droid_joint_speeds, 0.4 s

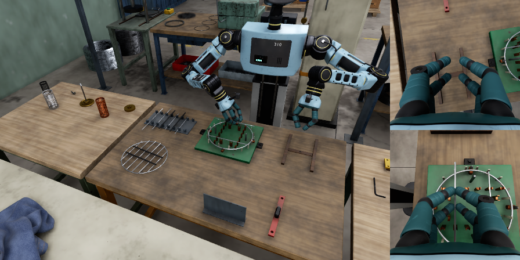R joints 33 42 -38 115 78 -81 52, 430 -78 89, 3 59 -81, 100 -5 1, 0, tips 19 -6 130, 19 7 130, -19 8 131, -19 -8 131. L joints 49 62 -45 128 -121 84 -48, 491 214 165, 51 -12 -85, -22 -98 0, 14, tips 19 15 131, 19 -15 131, -19 -15 131, -19 15 131. Torso joints 709. Base. Camera 1482 167 871, -72 -32 -61, -37 93 -6

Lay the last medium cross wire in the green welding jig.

[-0.03, 0.00, -0.03, -0.04, -0.02, 0.03, -0.07, 1.00, 0.000, 0.000, 0.000, 0.000, 0.000, 0.000, 0.000, 0.000, 0.000, 0.000, 0.000, 0.000, 0.00, 0.00, 0.00, 0.00, 0.00, 0.00, 0.00, 0.87, 0.000, 0.000, 0.000, 0.000, 0.000, 0.000, 0.000, 0.000, 0.000, 0.000, 0.000, 0.000, 0.000, 0.000, 0.000, 0.000]
